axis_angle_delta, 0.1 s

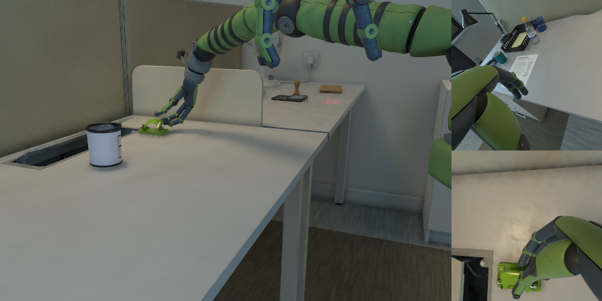R 496 -982 56, 80 -2 -60, -56 -40 -73, 28, tips 15 20 147, 23 63 144, 6 62 144. L 549 -52 311, 0 0 -100, -100 0 0, 118, tips 15 27 141, 23 -110 144, 6 -110 144. Camera 842 362 340, -37 -88 -28, -92 39 0

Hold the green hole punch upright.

right position: 0.9 -0.1 -0.8; rotation: -0.54 -0.74 -0.39 0.3; gripper: 2.1; thumb: 0.1 0.7 0.1; index: -0.1 -0.4 -0.1; middle: 0.0 -0.2 -0.1
left position: 0.0 0.0 0.0
